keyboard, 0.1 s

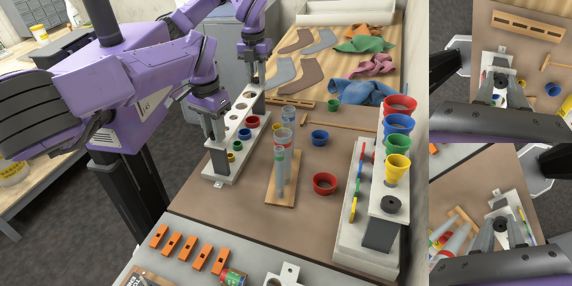R -69 423 557, 0 100 0, -75 0 66, 27. L 66 430 824, 0 100 0, 89 0 -45, 27. Base. Camera 583, -10 63 77, 99 16 0

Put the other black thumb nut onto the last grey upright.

R> f1 x5 L> x6
